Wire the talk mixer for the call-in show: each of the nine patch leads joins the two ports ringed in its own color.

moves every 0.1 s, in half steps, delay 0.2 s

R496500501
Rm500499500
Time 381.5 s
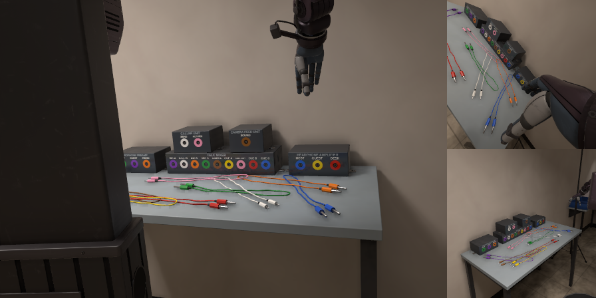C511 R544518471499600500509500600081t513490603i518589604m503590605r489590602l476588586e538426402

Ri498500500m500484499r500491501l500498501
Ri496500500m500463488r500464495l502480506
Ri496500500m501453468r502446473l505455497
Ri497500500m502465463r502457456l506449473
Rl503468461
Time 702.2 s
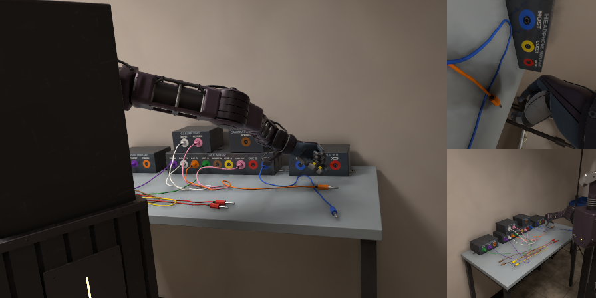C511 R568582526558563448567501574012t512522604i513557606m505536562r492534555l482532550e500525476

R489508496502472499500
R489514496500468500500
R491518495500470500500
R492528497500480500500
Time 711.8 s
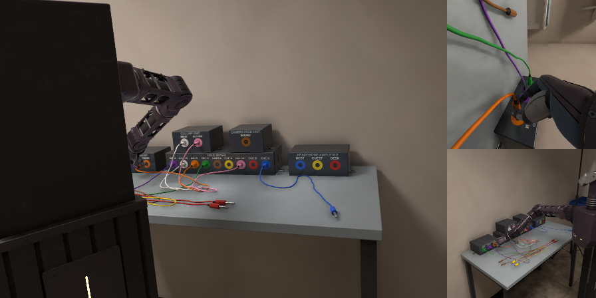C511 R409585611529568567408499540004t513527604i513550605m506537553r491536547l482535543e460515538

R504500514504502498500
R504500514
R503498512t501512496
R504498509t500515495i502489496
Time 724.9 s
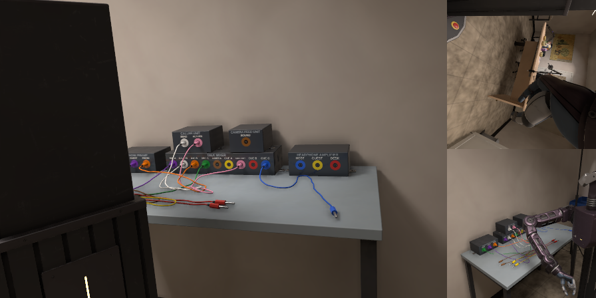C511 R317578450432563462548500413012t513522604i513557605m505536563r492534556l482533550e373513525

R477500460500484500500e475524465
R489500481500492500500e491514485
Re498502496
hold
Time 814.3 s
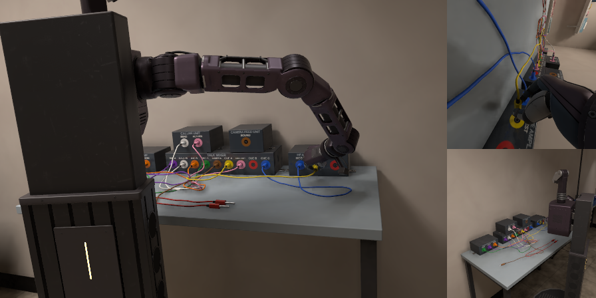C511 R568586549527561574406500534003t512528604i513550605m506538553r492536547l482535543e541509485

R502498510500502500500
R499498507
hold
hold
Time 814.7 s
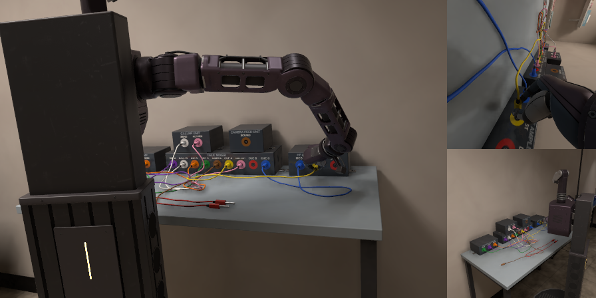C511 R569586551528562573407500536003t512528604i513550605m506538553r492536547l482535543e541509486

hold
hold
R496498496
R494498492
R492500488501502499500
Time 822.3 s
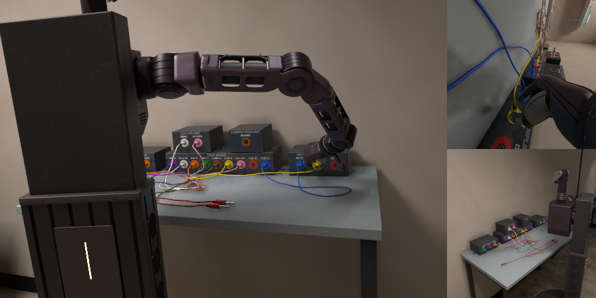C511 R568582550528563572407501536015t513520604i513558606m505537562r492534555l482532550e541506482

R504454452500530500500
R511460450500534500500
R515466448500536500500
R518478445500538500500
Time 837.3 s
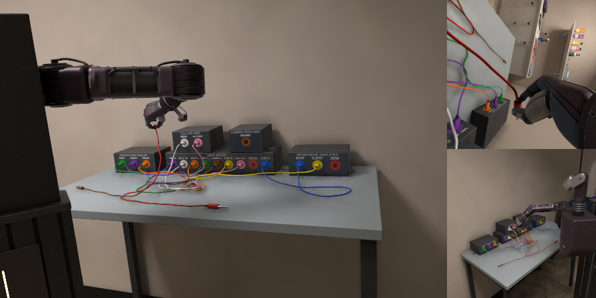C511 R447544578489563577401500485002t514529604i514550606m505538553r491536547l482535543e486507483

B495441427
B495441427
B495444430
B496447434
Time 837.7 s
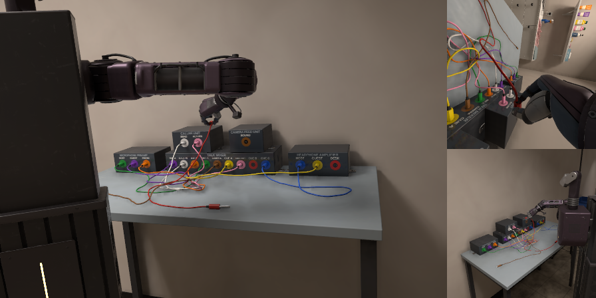C511 R497544567506563578400500507002t514529604i514550606m505538553r491536547l482535543e515507465

B496452440
B497456446
B498462453
B498468460
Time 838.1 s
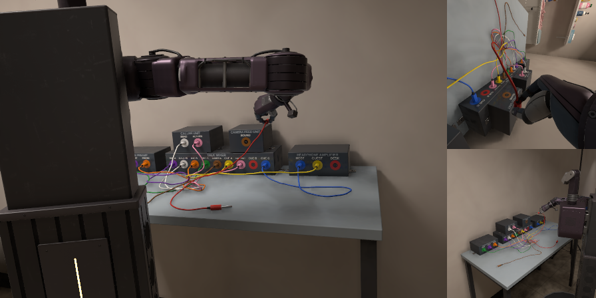C511 R539544548520563575403500526002t514529604i514550606m505538553r491536547l482535543e536507446

B499476469
B499484480
B500492490
hold
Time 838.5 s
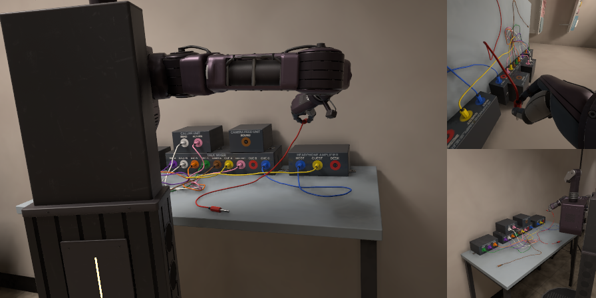C511 R561544534528563573407500537002t514529604i514550606m505538553r491536547l482535543e546507434

hold
hold
hold
R501502501
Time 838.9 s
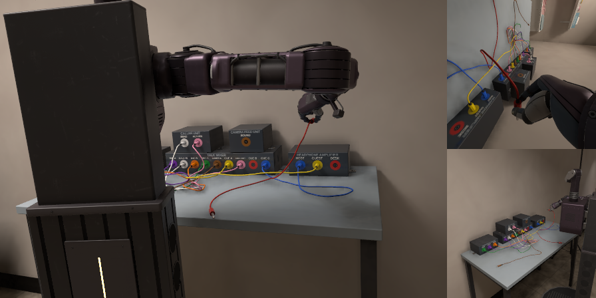C511 R562543533529563572407500537002t514529604i514550606m505538553r491536547l482535543e546507434

R510508507
R522520512
R536544519
R546570523
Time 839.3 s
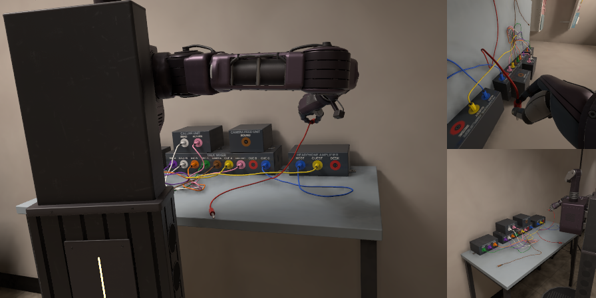C511 R564545533529563572407500538002t514529604i514550606m505538553r491536547l482535543e547507436

R548590522
R542602519
R529594516500500500500
R520582513
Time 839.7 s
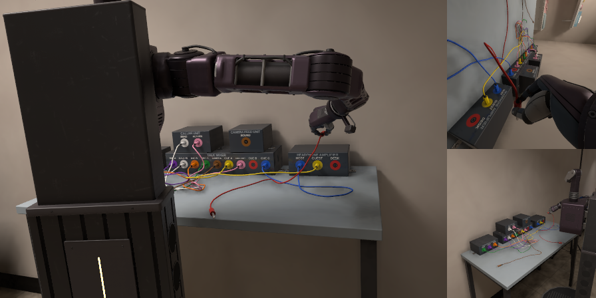C511 R574560537529563572407500537002t514529604i514550606m505538553r491536547l482535543e551511447

R516574509e519480577
R516568509
R516564512
R511546515
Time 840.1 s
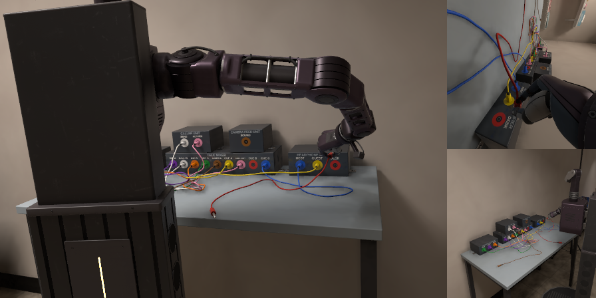C511 R579577540528563573407499537002t514529604i514550606m505538553r491536547l482535543e555509462

R504528514t503520492i504475488
R500510508
R497502503
Ri505477489
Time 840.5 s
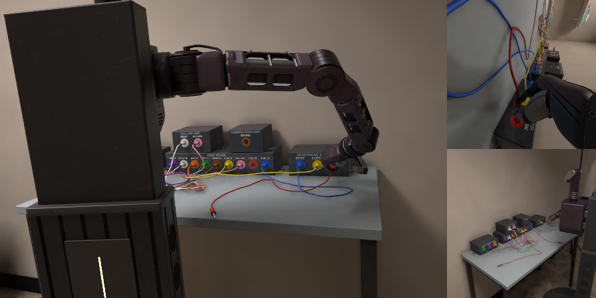C511 R581586542529563572407500537003t514529604i513550606m505538553r491536547l482535543e555509475

hold
hold
R500496500501494499500t500521491
R500496503501488499500
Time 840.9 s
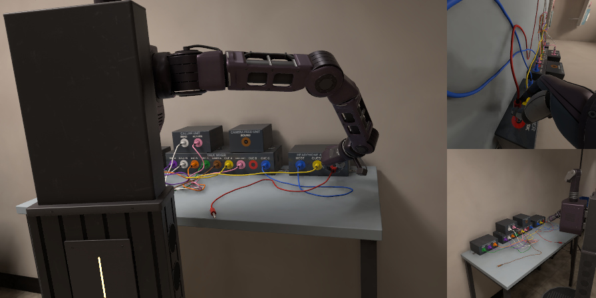C511 R581586543529563572407500537003t515528604i513549605m505538553r491536547l482535543e555509475

R502496507501486499500e497516527
R502498510500488500500
R501498511
R501496511
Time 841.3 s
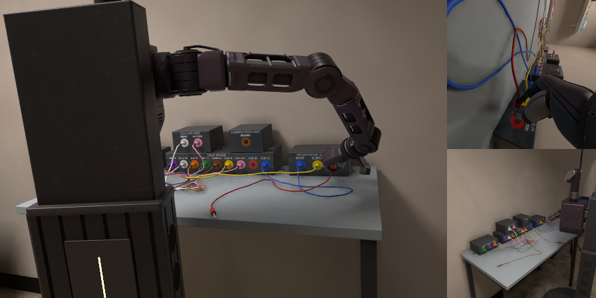C511 R582586543524562575405500530003t514528604i513549605m505538553r491536547l482535543e554511480

hold
hold
hold
hold
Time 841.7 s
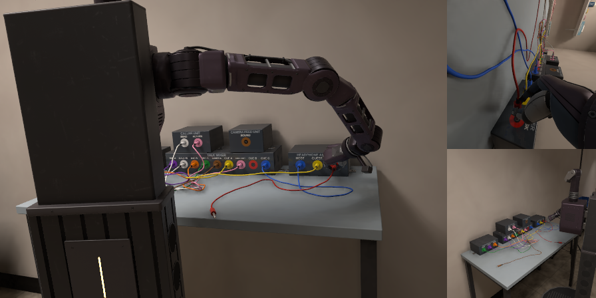C511 R582586545522562575404500528003t514528604i513549605m505538553r491536547l482535543e554512482

hold
R497498503501502499500e501506496
R497500506501504499500e501508493
R500500508
R501498514
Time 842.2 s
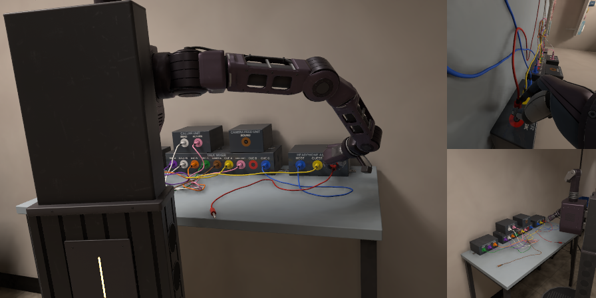C511 R582586546524561575405500530003t514528604i513549605m505538553r491536547l482535543e554512480

R502498515
R502498515t500522491i505476488
hold
Rt499521491
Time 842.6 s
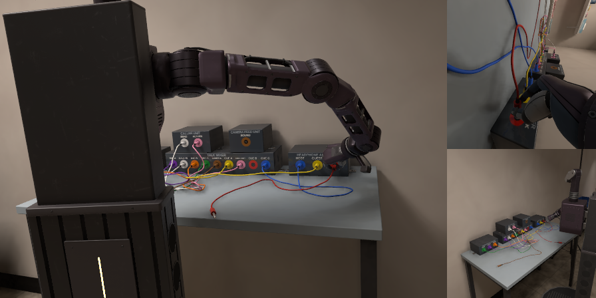C511 R583586547524562575405500530003t515528604i513549605m505538553r491536547l482535543e554513482

hold
hold
hold
Rt500511497i502488496
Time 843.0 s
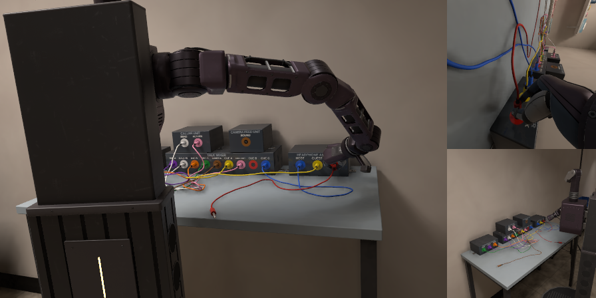C511 R583586548524562575405500530003t514528604i513549605m505538553r491536547l482535543e553513483

R499498501t500501500i500500501e498506493
Rt500498500i500502500
R497498500t500496500i500504500
R496500496500502500500t499495500i499505499m500500502r500500501l500500501
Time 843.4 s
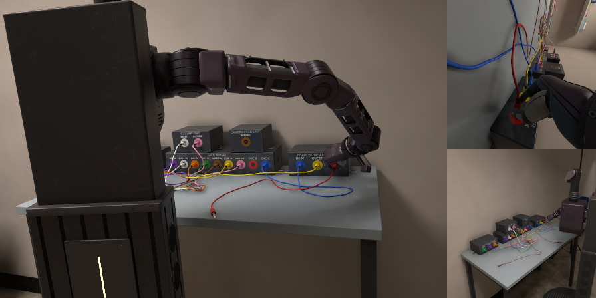C511 R583586548524562575405500530005t514527604i513551606m505538553r491536547l482535543e554514482

R492498488500504500500t499495500m500499505r500499504l500500503
R491498481499506501500t499498500i500503500m500499504r500499503l500499503
R489496479497508500500t499500500i500501500m500499505r500499505l501498505
R492496485497506500500m500500504r500499504l501498503
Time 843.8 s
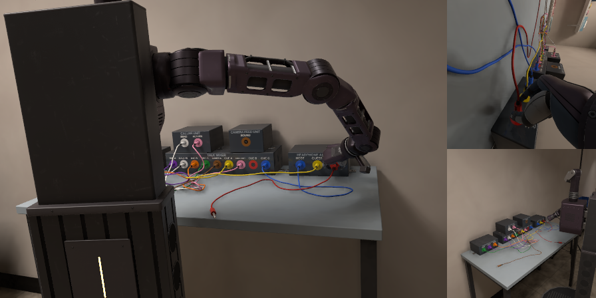C511 R582586546525562574405500532013t513521604i512556605m505537557r491535550l481535545e554512478

R494498492m500500504r500499504l501499502
R496498499500502500500m500500503r500500502l500500501
Rl500500502
R499498499500500500500
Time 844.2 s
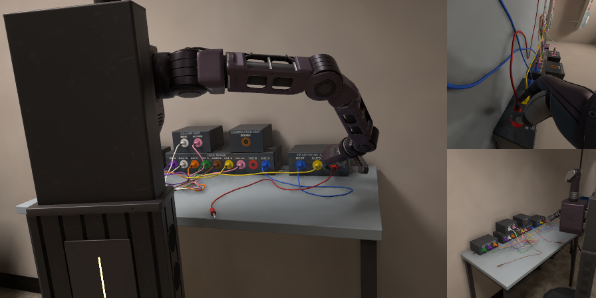C511 R581586544528563573407500536012t513522604i513557605m505537562r491534555l482533549e555511475

Rt500505500i500495500
hold
Ri500494500
Rt500504500i501494500
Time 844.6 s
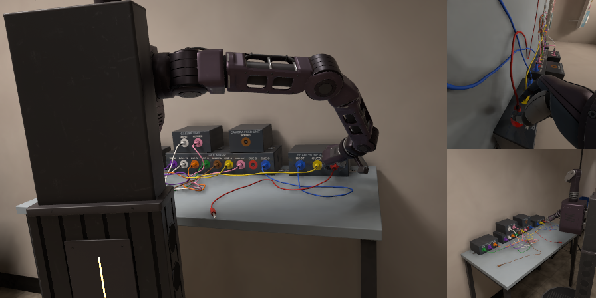C511 R581586544528563573406500535007t513525604i513553606m505537562r491534555l482533550e555511475

Rt500504500
Rt500504500
Rt500504499i501494498l500500499
Rt501511496i502488495m500500498r500500498l501500498
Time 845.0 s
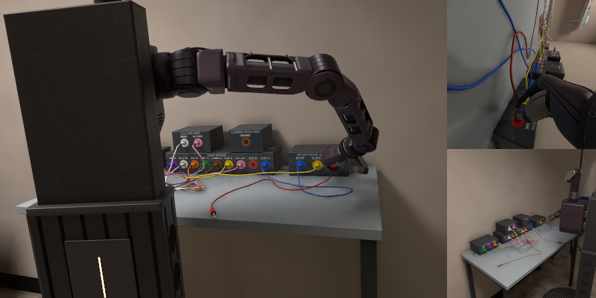C511 R581586544528563573406500535000t513530605i514548606m505537562r491534555l482533550e555511475

R499498501i502488496m500500497
R499498504t501509497r500500498l501500498
R502498510t501511496i502487495m500500497r500500498l501500498
R505498515t501512496r500500498
R507500522m500500497r500500498l500500498
R510500528r500500498l500500498
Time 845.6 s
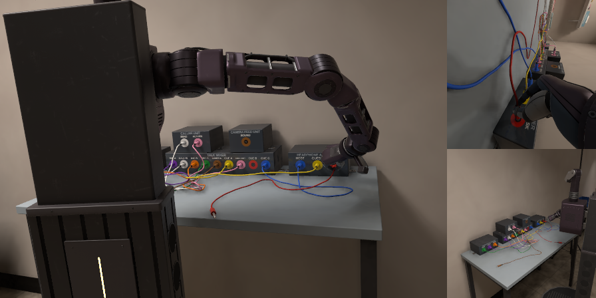C511 R582586544527563573406500535000t513531604i514545605m505537558r491534552l483533547e555511476

R512500532t501511496i502489495m500500497r500500498
R515500537t500510497i501489496r500500498l500500498
R518502543i501490496m500500498r500501498
R514504532t501512496i502486495m500501498r500501498l500501499
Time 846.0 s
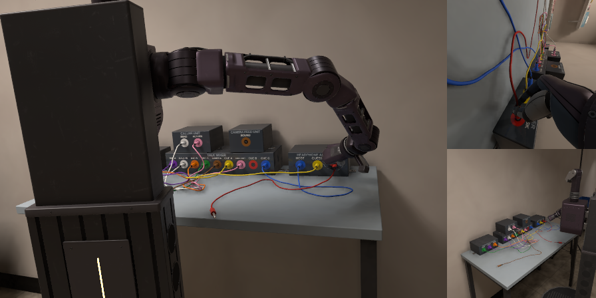C511 R582585546527563573406500535000t514532604i515546605m506537555r492534550l482533545e554513480

R516500533t500511496i502487495
R516504530t499506498i500493497m500500501r500500501l500500501
R513504528t498496500i498502499m500499506r500499504
R510502525t498489500i498510500m500500507l500499504
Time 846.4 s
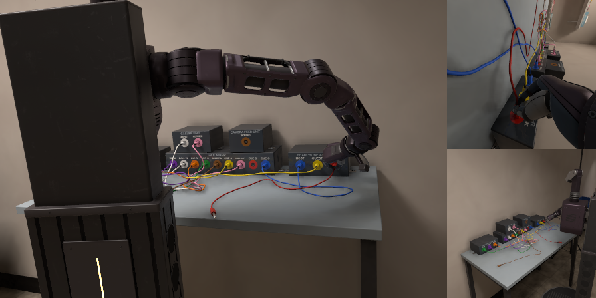C511 R583585547526564573406500534000t515532604i515546605m506538553r492535548l482534544e553514482

R505502518t498488501i498511501m500500505r500500506
R501500511t498489501i497512502m500500504r500501503
R496500504t500496501i497512502r500500502l501500501
R490498491i499503500r500500501l501500501
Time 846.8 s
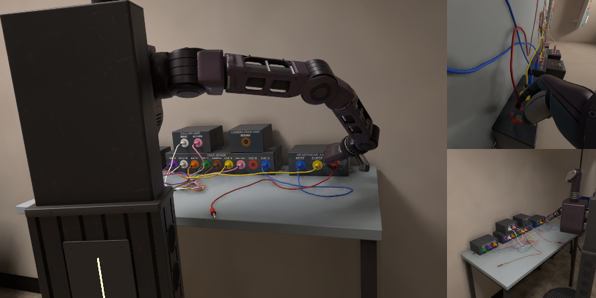C511 R584586549527563573406500535010t513522604i514554605m506537560r492534554l482533548e554513481

R491494486t500501500i500499500l500500501
R494494492i500497500l500500501
R497498497l500500501
hold
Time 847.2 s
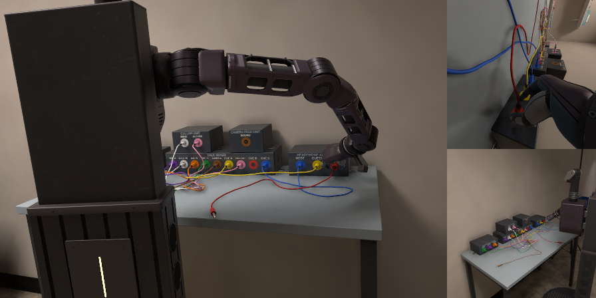C511 R583586548528563573406500535015t513520605i512559606m506537562r492534555l482533549e554512479

hold
hold
R495490493t500499500i500501500
R494480486
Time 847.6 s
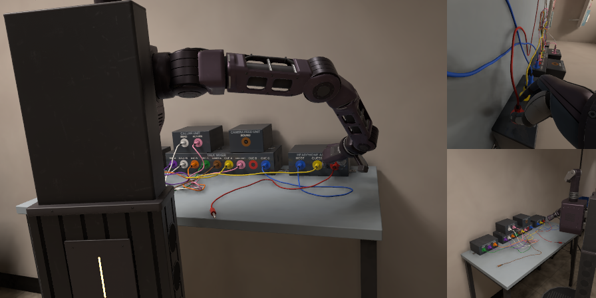C511 R583586547528563573406500535014t512521605i512558606m506537562r492534555l482533550e554512478

R493464475500504500500
R494452468500512500500
R502442464500522500500
R511438467500530500500
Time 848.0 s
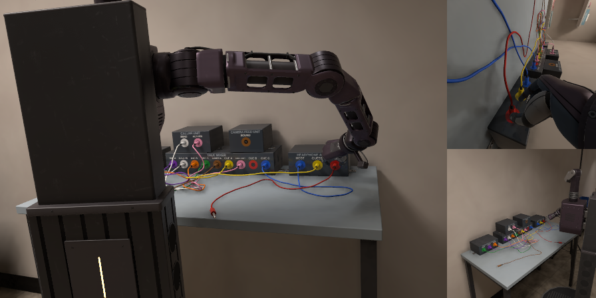C511 R582580543531563572408500539015t512520605i512559606m506537562r492534555l482533550e555508468

R518436471500534500500
R521438473500536500500
R527442473500538500500
R530448470500538500500
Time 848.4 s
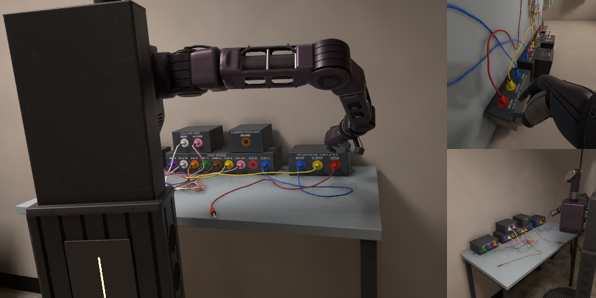C511 R586567536546563562419501559015t512520605i512559606m506537562r492534555l482533550e553503451

R535462464500538500500
R542478460503540500500
R547490457501540499500
R549496455500538500500
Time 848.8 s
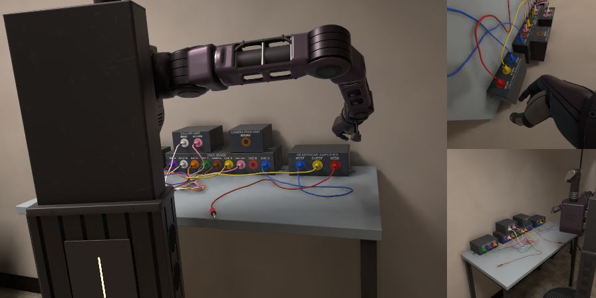C511 R594559528562563548439500579015t512520605i512559606m506537562r492534555l482533550e550498442

R549498455500538500500
R550500454500540500500
R552498455500540500500
R553498453500538500500
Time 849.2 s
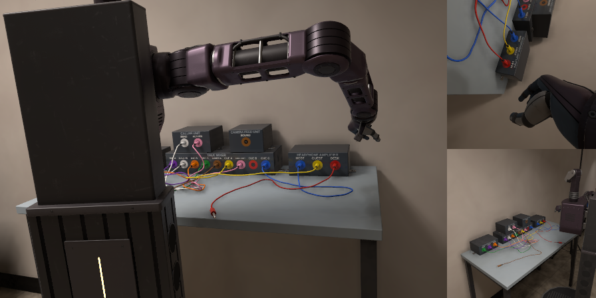C511 R607559517573563526466500594015t512520605i512559606m506537562r492534555l482533550e548497439

R552498455499538499500
R552498455499540499500
R552498455500540500500
R547498454500540500500
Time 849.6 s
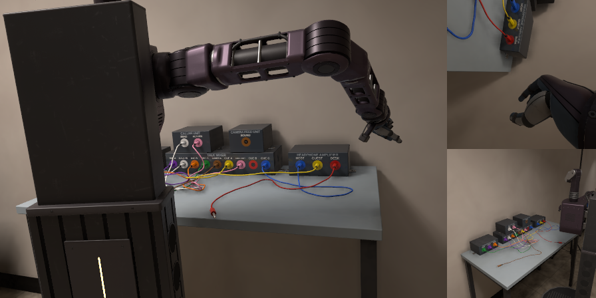C511 R617559508577563508490500599015t512520605i512559606m506537562r492534555l482533550e548496438

R534498450500538500500
R516498450499538499500
R494498444499540499500
R477498442500540500500
